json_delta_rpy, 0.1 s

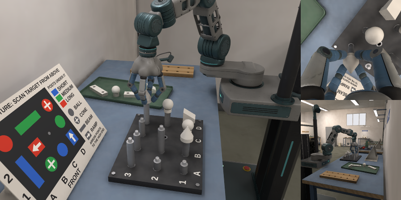R 466 349 133, 3 3 -100, 8 100 3, 34, tips 0 -26 157, 26 0 157, 0 27 157, -27 0 157. Base. Camera 296 1174 571, 16 -87 -47, -98 -18 0

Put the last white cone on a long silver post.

{"arm": {"position": {"x": 0.0, "y": 0.3, "z": -1.9}, "grip": 0.12}}
